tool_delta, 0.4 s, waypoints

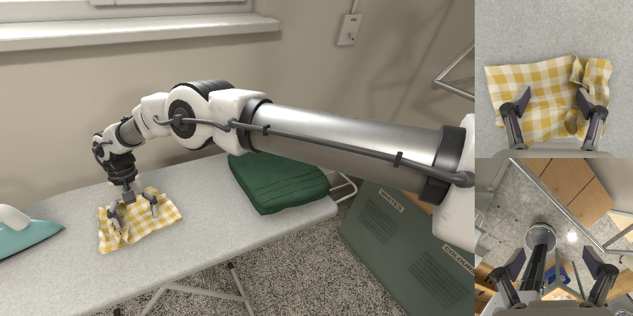R 898 131 398, 0 100 0, 94 0 -35, 96. L -243 570 407, 13 95 -27, -90 -1 -44, 82. Camera 1461, 3 64 76, 100 -4 0

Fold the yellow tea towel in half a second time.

R500498499500500500500 L498509508498499499514
